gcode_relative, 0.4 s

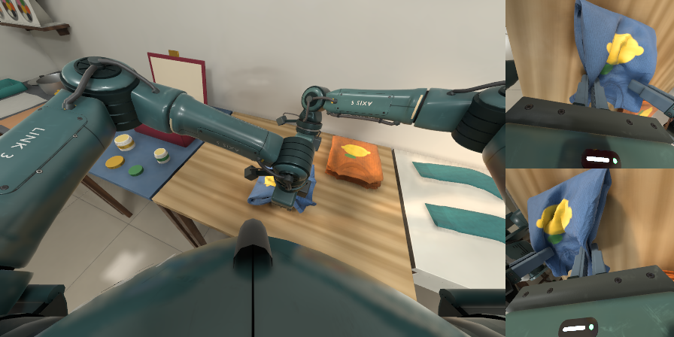R 462 -136 883, -34 14 -93, 85 -38 -37, 9. L 361 -93 884, 26 -12 -96, 88 -38 28, 7. Base. Head 0 49. Camera 107 0 1288, 66 0 -75, 0 -100 0

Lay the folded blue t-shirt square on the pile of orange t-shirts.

T1 G91 G1 X2.1 Y-3.2 Z8.9 A1.1 B-0.3 C-4.3 S4.4
T2 G91 G1 X5.6 Y4.1 Z8.9 A1.1 B-0.4 C-4.1 S7.3
